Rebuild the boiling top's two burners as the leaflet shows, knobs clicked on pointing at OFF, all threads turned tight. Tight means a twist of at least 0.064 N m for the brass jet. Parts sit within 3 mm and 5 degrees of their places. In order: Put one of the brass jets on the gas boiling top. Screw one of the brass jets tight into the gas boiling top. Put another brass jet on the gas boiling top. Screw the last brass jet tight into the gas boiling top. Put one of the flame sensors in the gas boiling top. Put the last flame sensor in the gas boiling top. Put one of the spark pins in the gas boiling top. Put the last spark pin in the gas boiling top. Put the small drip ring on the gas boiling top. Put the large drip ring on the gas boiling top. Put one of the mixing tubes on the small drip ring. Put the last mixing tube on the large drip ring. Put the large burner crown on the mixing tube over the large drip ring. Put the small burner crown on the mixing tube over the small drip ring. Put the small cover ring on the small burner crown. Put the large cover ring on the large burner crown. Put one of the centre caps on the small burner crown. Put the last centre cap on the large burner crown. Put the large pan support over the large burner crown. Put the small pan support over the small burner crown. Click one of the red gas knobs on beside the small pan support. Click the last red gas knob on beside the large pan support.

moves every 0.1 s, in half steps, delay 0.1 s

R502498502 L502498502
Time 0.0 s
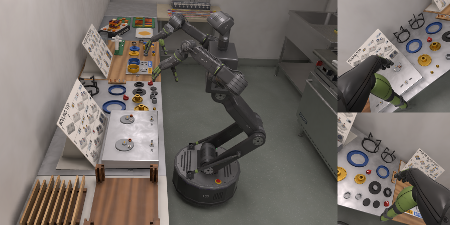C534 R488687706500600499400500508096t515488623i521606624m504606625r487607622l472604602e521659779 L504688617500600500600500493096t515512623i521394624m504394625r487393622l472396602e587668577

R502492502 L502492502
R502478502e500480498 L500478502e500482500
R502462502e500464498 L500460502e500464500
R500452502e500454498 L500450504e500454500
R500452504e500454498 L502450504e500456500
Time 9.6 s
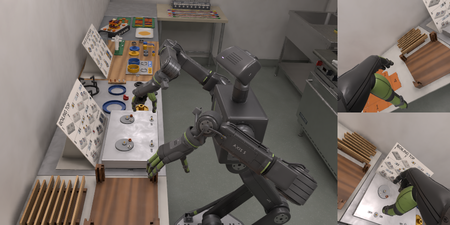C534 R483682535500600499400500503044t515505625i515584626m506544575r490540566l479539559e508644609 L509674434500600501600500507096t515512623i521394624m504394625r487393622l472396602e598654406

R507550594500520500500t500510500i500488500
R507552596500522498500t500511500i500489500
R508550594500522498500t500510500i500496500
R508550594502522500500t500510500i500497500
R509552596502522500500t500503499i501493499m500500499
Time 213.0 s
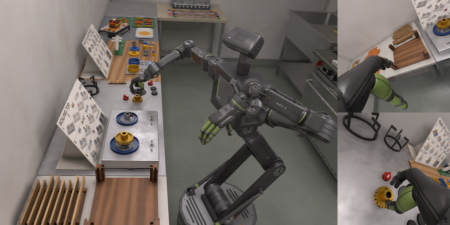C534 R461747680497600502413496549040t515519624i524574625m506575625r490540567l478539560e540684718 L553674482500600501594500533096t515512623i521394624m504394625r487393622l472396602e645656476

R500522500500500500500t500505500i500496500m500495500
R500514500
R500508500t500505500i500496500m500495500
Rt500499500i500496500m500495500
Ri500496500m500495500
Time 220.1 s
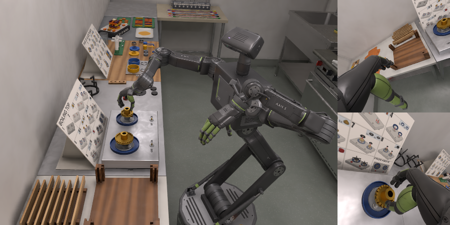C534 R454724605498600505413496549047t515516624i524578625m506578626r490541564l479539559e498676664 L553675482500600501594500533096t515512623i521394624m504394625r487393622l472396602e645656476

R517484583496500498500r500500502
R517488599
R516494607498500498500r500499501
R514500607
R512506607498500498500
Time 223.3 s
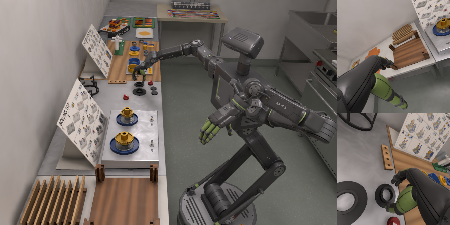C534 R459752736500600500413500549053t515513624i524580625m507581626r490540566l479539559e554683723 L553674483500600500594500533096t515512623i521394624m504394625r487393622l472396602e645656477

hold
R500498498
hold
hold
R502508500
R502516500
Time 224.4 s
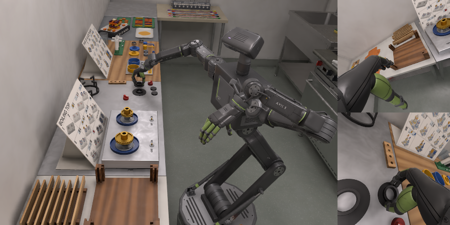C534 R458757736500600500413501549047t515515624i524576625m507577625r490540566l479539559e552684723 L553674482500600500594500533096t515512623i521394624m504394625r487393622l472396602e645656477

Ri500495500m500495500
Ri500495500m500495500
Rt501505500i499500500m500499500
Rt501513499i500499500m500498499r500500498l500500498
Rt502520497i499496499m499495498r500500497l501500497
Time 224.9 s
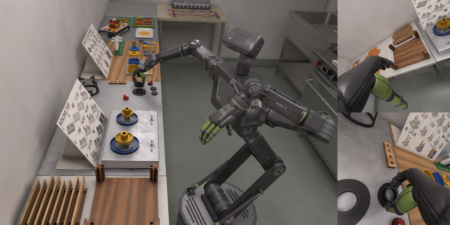C534 R458757735500600500413500549044t515514624i523572625m507572625r490540566l479539559e552684723 L553674482500600501594500533096t515512623i521394624m504394625r487393622l472396602e645656477

Rt501519497i499493499m499493498
Rt501518497i499490498m500490497r500500497l501501497
Rr500500497
R500500498l500500498
R502498498500500500500r500500497l500500498
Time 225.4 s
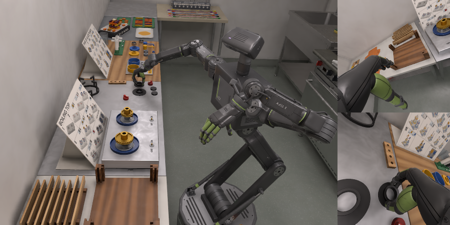C534 R458757735500600500413500549041t515517624i524572625m507573625r491540561l479540555e552684723 L553674482500600501594500533096t515512623i521394624m504394625r487393622l472396602e645656477

hold
R500494498t501513498i499494499m499493498r499501497l500501498
R500486498l500501498
R499476494
R500472480r500501499l500501499
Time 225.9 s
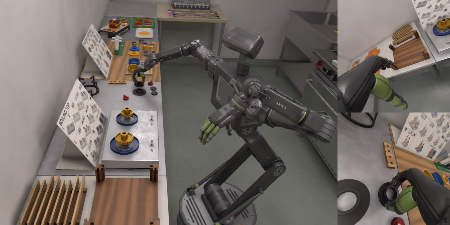C534 R459756735500600500413500549041t515517624i523572625m506573625r490541557l479541552e553684723 L553674483500600500594500533096t515512623i521394624m504394625r487393622l472396602e645656477

R498472460
R496468432t501515498i500493499r500502499
R496462412t501517497i499492498m500492498
R497458402t501518497i499491498m500491498
R497458398
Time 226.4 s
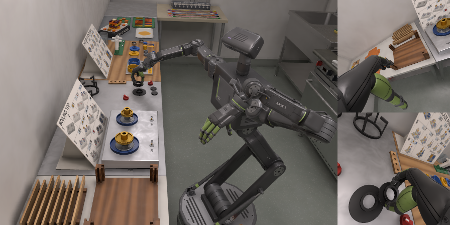C534 R458748719500600500413500549041t515517624i524572625m506573625r490543556l478542551e553683723 L553674483500600500594500533096t515512623i521394624m504394625r487393622l472396602e645656477

R494458396
R495460398
R497460398
R497460398
R497460398e447492476
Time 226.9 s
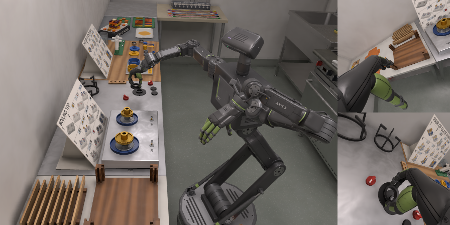C534 R457737692500600500413500549041t515517624i524572625m506573626r490543556l478542551e545683721 L553674482500600500594500533096t515512623i521394624m504394625r487393622l472396602e645656477

R495462398e440486470 Le500502498
R495464398
R497464398
R497464398
R497464398
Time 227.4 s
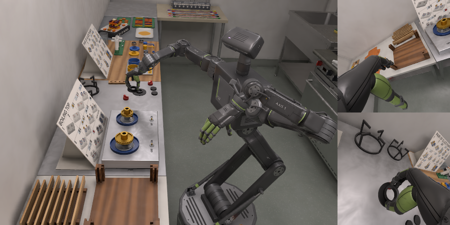C534 R455728664500600500413500549041t515517624i524572625m506573626r490543556l478542551e530680712 L553674482500600501594500533096t515512623i521394624m504394625r487393622l472396602e645656476

R496466396
R497470398e438474432
R496472396e439474424
R499472398
R498476394
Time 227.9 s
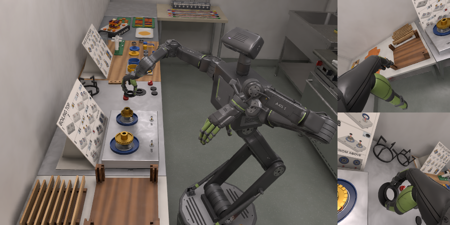C534 R454720636500600500413500549041t515517624i524572625m506573626r490543556l478542551e512675695 L553674482500600501594500533096t515512623i521394624m504394625r487393622l472396602e645656476

R498482394
R499492398
R502504407
R502512427
R503514453
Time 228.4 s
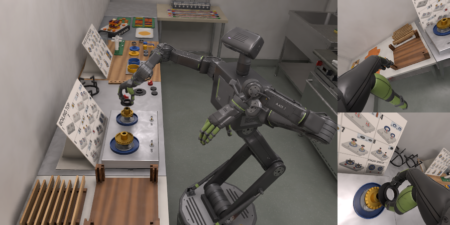C534 R454719608501600500413501549041t515517624i524572625m506573626r490543556l478542551e500672672 L553675482500600501594500533096t515512623i521394624m504394625r487393622l472396602e645656476

R502508482
R502502498
hold
hold
Rt500518496m500491497
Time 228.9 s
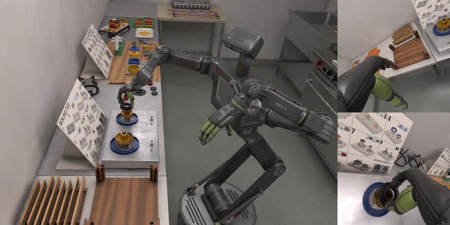C534 R454721604500600499413501549041t515517624i524572625m506573626r490543556l478542551e499673666 L553674482500600501594500533096t515512623i521394624m504394625r487393622l472396602e645656476

hold
R502496504
R503496508
hold
hold
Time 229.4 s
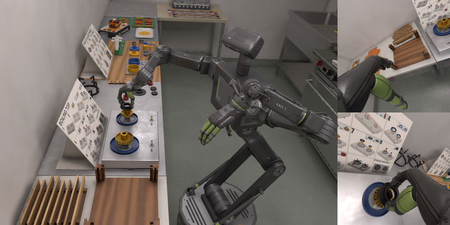C534 R454721605500600499413501549040t514517624i524572625m506573625r490543556l478542551e499673666 L553675482500600501594500533096t515512623i521394624m504394625r487393622l472396602e645657476

hold
R500504500502500500500
R500510498504500500500
R500512500
R500510502
Rt502518497
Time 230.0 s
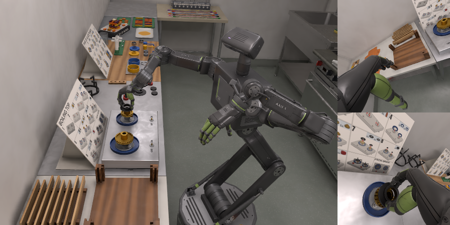C534 R454723604501600501413500549040t514517624i524572625m506573625r490543556l478542551e498674665 L553675482500600501594500533096t515512623i521394624m504394625r487393622l472396602e645657476

hold
hold
R500506502
R500516502
R502520502
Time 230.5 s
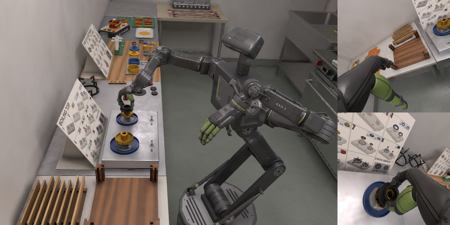C534 R453724604501600501413500549041t514517624i524572625m506573625r490543556l478542551e498675665 L553675482500600501594500533096t515512623i521394624m504394625r487393622l472396602e645657476

R502518502t502514498i499494499m500493498
R500512502t501505500i500498500m500498500
R500506502t500499500i500501500m500501500
Rt500497500i500503500m500503500
Rt500496500i500505500m500505500
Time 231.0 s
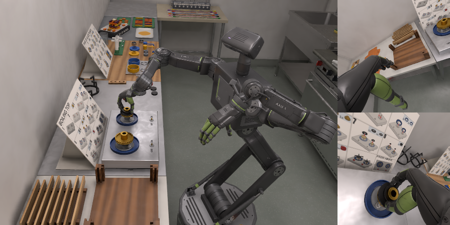C534 R453729604501600501413500549043t514515624i524572625m506573626r490543556l478542551e498677665 L553675482500600501594500533096t515512623i521394624m504394625r487393622l472396602e645657476

Rt501495500i500508500m500508500r500499502l500499501
Rt501498500m500506500r500498506l501498505
Rt501500500r500498506l500499504
R502496504r500500502l500499502
R505484508t500501500r500500502l500500502
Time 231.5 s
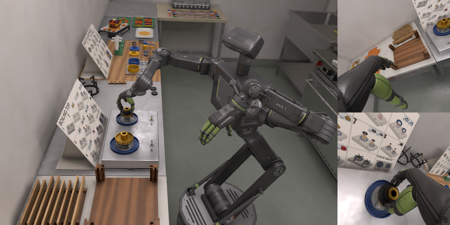C534 R453729604501600501413500549055t515511624i524581625m506582626r490541561l479540555e498677665 L553675482500600501594500533096t515512623i521394624m504394625r487393622l472396602e645657476

R508470517t500501500m500499500r500500502
R515474545t500501500
R523486576r500500502l500500502
R523498598r500500502
R520506606498500500500r500500502
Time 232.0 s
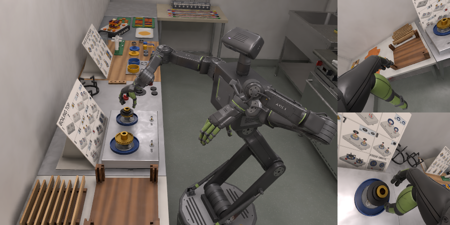C534 R456724613500600501413500549054t515512624i524581625m506581626r490541564l478540557e501675674 L553675482500600501594500533096t515512623i521394624m504394625r487393622l472396602e645657476

R516514611l501500501
R512518609
R510520608
R508524608l500499501
R506526608
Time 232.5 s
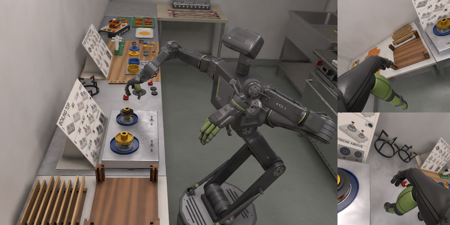C534 R460728642500600500413500549054t515512624i524581625m506581626r490541566l479540559e516678699 L553674482500600501594500533096t515512623i521394624m504394625r487393622l472396602e645657476

R504528606
R502530606
R500532605
R500534605498502500500
R500536605
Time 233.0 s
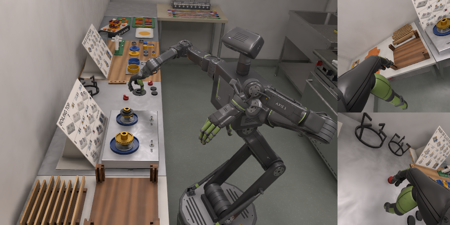C534 R461736671500600500413500549054t515512624i524581625m506581626r490541566l479539560e535682715 L553674482500600501594500533096t515512623i521394624m504394625r487393622l472396602e645657476

R499538603
R499538601
R501540599
R502538592
R504530570
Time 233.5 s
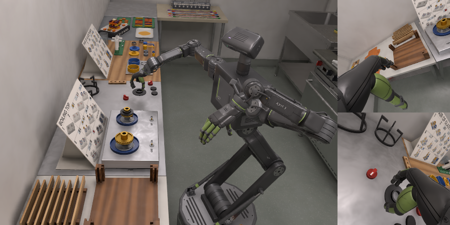C534 R461747699500600500413501550054t515512624i524581625m506581626r490541566l479539560e549683722 L553674482500600501594500533096t515512623i521394624m504394625r487393622l472396602e645657476

R503522546
R502510522
R501502506
hold
hold
hold
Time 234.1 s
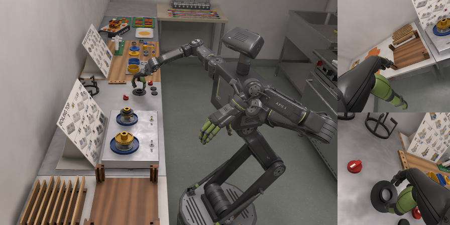C534 R461752710500600500413500550054t515512624i524581625m506581626r490541566l479539560e552683723 L553674482500600501594500533096t515512623i521394624m504394625r487393622l472396602e645656476

hold
R499498494
hold
hold
hold
R500508500
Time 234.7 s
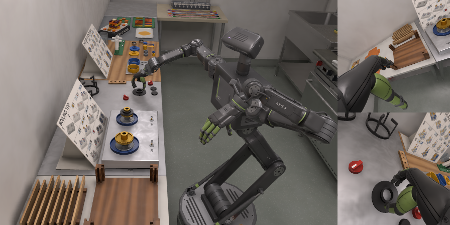C534 R461752710500600500413500550054t515512624i524581625m506581626r490541566l479539560e552683723 L553674482500600501594500533096t515512623i521394624m504394625r487393622l472396602e645656476

R500518500
R500522500
R500518500t500505500i500495500m500494500
R500512500
R500506500t500505500i500495500m500494500
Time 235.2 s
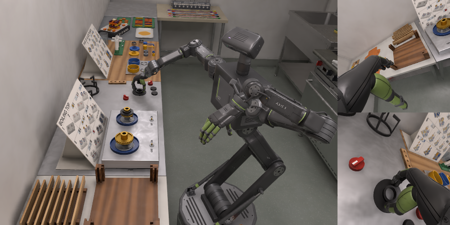C534 R461757710500600500413500550049t515515624i524579625m506578626r490541566l479539560e551683723 L553674482500600501594500533096t515512623i521394624m504394625r487393622l472396602e645656476

Rt500499500i500495500m500494500
Ri500495500m500494500
Ri500495500m500494500
Ri500495500m500500499
Rt500505500i500499500m500499500
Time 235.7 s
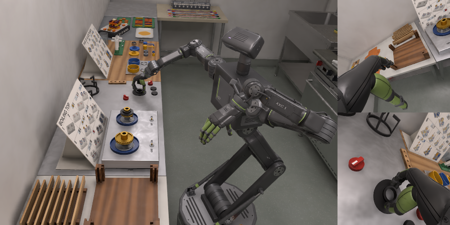C534 R461757710500600500413500550044t515513624i524571625m506571626r490541566l479539560e551683722 L553674482500600501594500533096t515512623i521394624m504394625r487393622l472396602e645656476

Rt501513499i499497499m500497499r500500498l500501498
Rt501519497i499494498m500492497r500500497l501500497
Rt501519497i499493498m500491497r500500497l501501497
Rt501519497i499491498m499490497r500500497l501501497
R500500500r500500497
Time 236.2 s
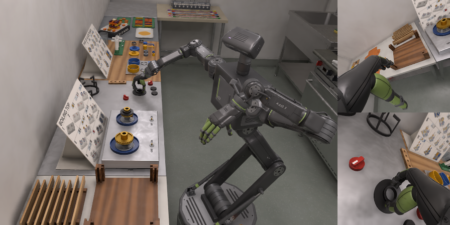C534 R461757710500600500413500550041t515516624i524571625m507571625r490541563l479540557e551683722 L553674482500600501594500533096t515512623i521394624m504394625r487393622l472396602e645656476

R502498498500500500500r500500497l500500498
Rr500500497l500500498
R500494500t501513498i500494499m500493498l500500498
R500486500r500501497l500501498
R500478496l500501498
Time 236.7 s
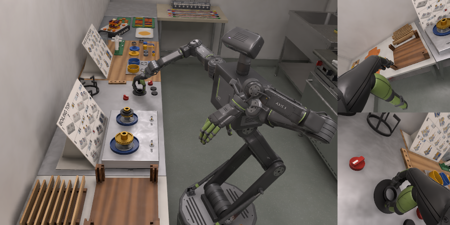C534 R461757710500600500413500550041t515515624i524571625m506571625r490541559l479540553e551683723 L553674482500600501594500533096t515512623i521394624m504394625r487393622l472396602e645656476

R498472482t500515498m500492498
R498468464t501517498i499493499m500491498r499501499l500501499
R495462438t501519497i499492498m500490497
R495456418r500501499
R495452406t501518497r500501499
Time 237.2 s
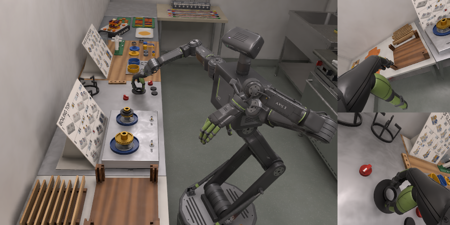C534 R460749700500600500413500550040t515516625i524571625m506572626r490542556l478542551e550683722 L553674483500600500594500533096t515512623i521394624m504394625r487393622l472396602e645656476

R497452402
R497454400
R497454402e443490472 Le500500500
R497456402
R497456402
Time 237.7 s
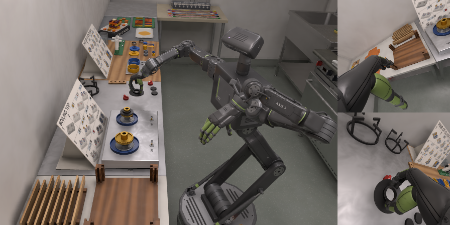C534 R459738674500600500413500550040t515516625i524571625m506571625r490543556l478542551e538683717 L553674482500600500594500533096t515512623i521394624m504394625r487393622l472396602e645656476

R499460401
R499458400
R501462401
R501464399
R501464399e440474430
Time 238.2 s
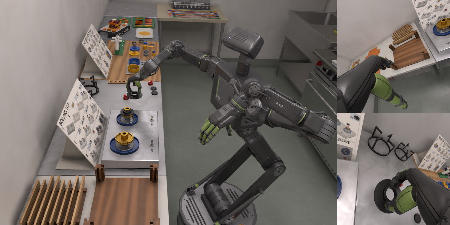C534 R459728647500600500413500550040t515516625i524571625m506571625r490543556l478542551e520679704 L553674482500600500594500533096t515512623i521394624m504394625r487393622l472396602e645656476

R501464399
R501466401
R501468399
R501470399
R503472399
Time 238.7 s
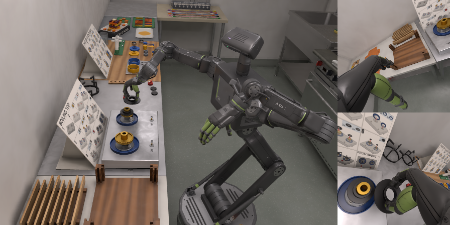C534 R459720619500600500413500550040t515516625i524571625m506571625r490543556l478542551e505673683 L553674482500600501594500533096t515512623i521394624m504394625r487393622l472396602e645656476

R503476399500498502500e471474403
R503478399e481464404
R503480397e487470401
R503484399e492478396
R501488397e500476393
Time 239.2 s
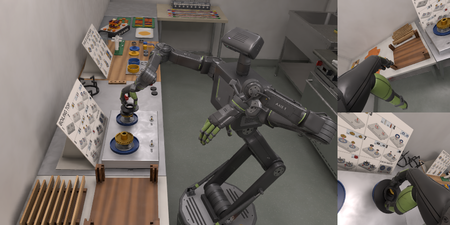C534 R459714591500600500413500549040t515516625i524571625m506571625r490543556l478542551e498667657 L553675482500600501594500533096t515512623i521394624m504394625r487393622l472396602e645657476

R499494398e508482392
R499500400e512500392
R499508400
R497516404
R496522414
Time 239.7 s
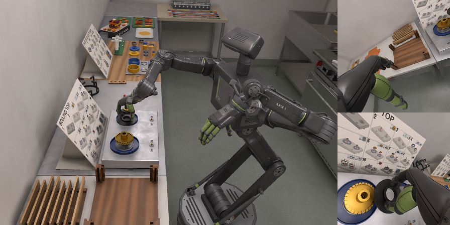C534 R458715563500600500413500549040t515516625i524571625m506571625r490543556l478542551e500665628 L553675482500600501594500533096t515512623i521394624m504394625r487393622l472396602e645656476

R497524436e524536423
R498518460e518530448
R498510484e511514473
Re505500489
hold
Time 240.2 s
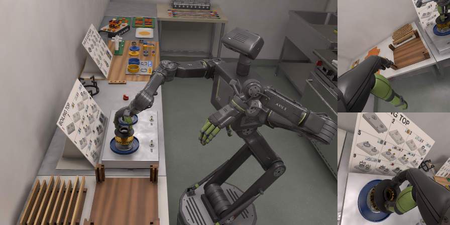C534 R457721549500600500413500549040t515516625i524571625m506571625r490543556l478542551e506671610 L553675482500600501594500533096t515512623i521394624m504394625r487393622l472396602e645656477

hold
hold
hold
R502496504
R503496506
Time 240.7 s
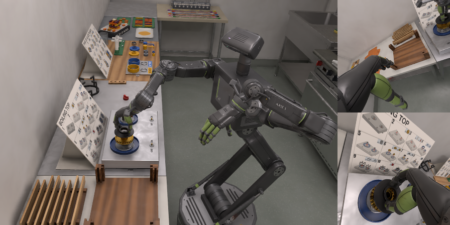C534 R457721549500600500413500549040t515516625i524571625m506571625r490543556l478542551e506671610 L553675482500600501594500533096t515512623i521394624m504394625r487393622l472396602e645656476

hold
hold
hold
R500500504502500498500
R498506502
R500510502502500498500
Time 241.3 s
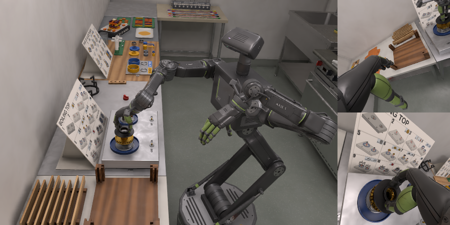C534 R457721550500600500413500549040t515516625i524571625m506571625r490543556l478542551e506671611 L553675482500600501594500533096t515512623i521394624m504394625r487393622l472396602e645656476

R500508502
R502504504
hold
hold
hold
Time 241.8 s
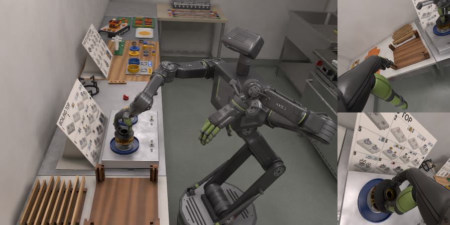C534 R457724550501600501413501549040t515516625i524571625m506571625r490543556l478542551e506672610 L553675482500600501594500533096t515512623i521394624m504394625r487393622l472396602e645656476

R500504502
R500514502
R502518504
R502518504t501514498i498494499m500492497e498522498
R502510502t500505500i499498500m500497500
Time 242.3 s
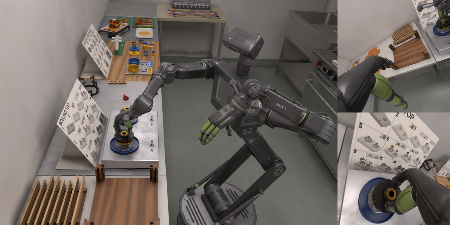C534 R457727550501600501413500549040t515516625i524571625m506571625r490543556l478542551e506674610 L553675482500600501594500533096t515512623i521394624m504394625r487393622l472396602e645656476

R502504502t500499500i500501500m500501500
Rt500497500i501503500m500503500
R502498504t500496500i501505500m500505500
Rt500495500i500509500m500510500r500500503l501498502
Rt500499500m500507500r500499504l500499503
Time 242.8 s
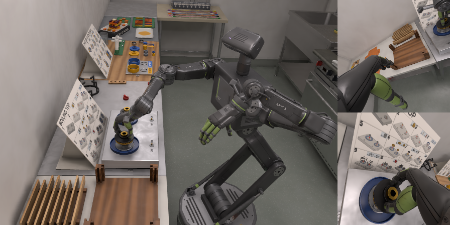C534 R457729550501600501413500549049t515512625i525575625m506576626r490543556l478542551e505676610 L553675482500600501594500533096t515512623i521394624m504394625r487393622l472396602e645656476

Rr500498507l501498506
R502496504r500499504l500499504
R503482508r500501503l500500503
R506470517t500501499m500499499r500499504l500500503
R517468546t500506499i499497500m500497499r500499503
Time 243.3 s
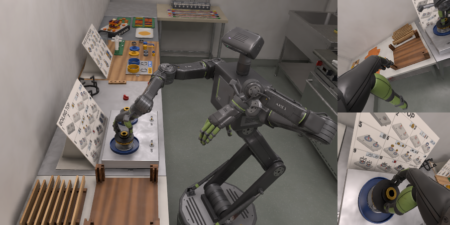C534 R457726551501600501413500549055t515511625i524581625m506582626r490542563l478540557e505675610 L553675482500600501594500533096t515512623i521394624m504394625r487393622l472396602e645656476

R527476576t500504500i500497500m500497500r500499502
R529480597t500505500i500497500m500497500
R530484605498500500500t500499500i500500501m500500501e476476605
R530488609t500499500i500499500m500500501e488462606
R530492609i500499500m500501500e499454603
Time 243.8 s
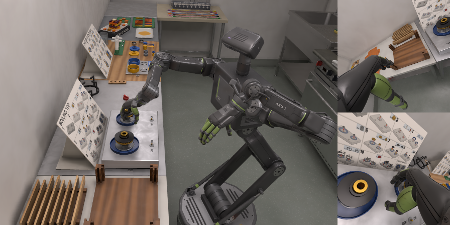C534 R464721572500600500413500549048t515516624i524579626m506579626r490540566l478539560e498670633 L553674482500600501594500533096t515512623i521394624m504394625r487393622l472396602e645656476

R528496610m500500499e505466602
R526500610i500501500e509482602
R525504612e514498605
R522504610
R522506610
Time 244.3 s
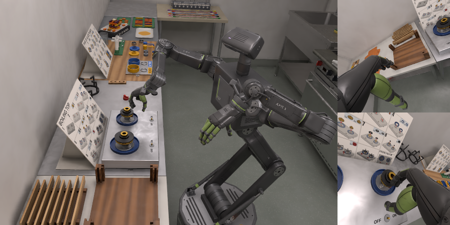C534 R471721601500600500413500549049t515515624i524578625m506579625r490540566l478539560e500663662 L553675482500600501594500533096t515512623i521394624m504394625r487393622l472396602e645656476

R522508610
R520512610
R518514609
R518514607500502500500
R518516609
